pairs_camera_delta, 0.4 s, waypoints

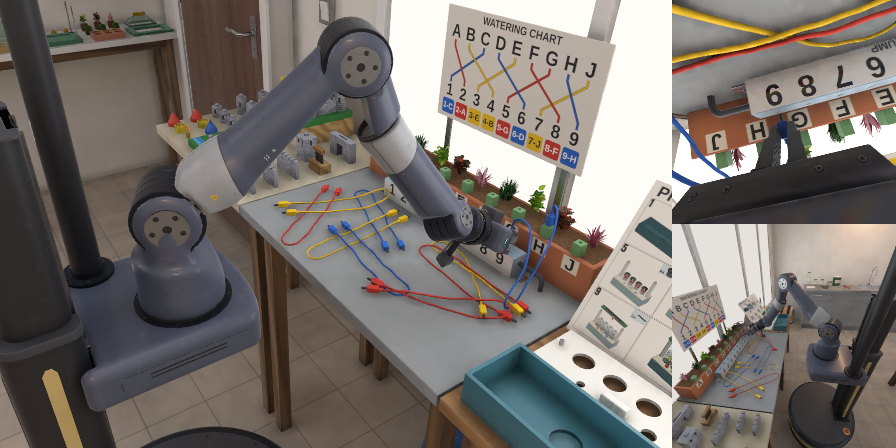R 346 25 1164, 68 14 72, -62 -42 66, 12. Base. Camera 1532, 1 -85 -53

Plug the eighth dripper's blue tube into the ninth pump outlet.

position x=-1 y=+12 z=+7 rotation rx=+0.0 ry=+0.0 rz=+0.0 grip=-11 | base forward=+0 left=+0 turn_left=+0.0
